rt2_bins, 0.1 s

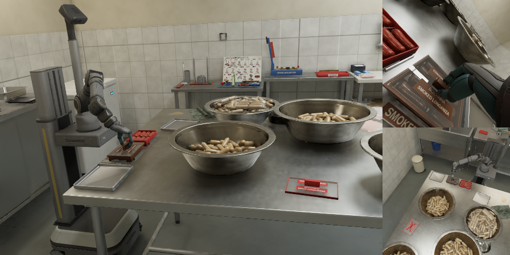R 481 -376 908, 2 0 -100, 100 3 2, 7, tips 13 27 104, 17 47 105, 4 48 105. Base. Camera 1143 -1673 1433, -25 92 -30, 97 24 -6

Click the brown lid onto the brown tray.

0 128 128 129 128 128 128 255 128 128 128 128 128 128 128 128 128 128 128 128
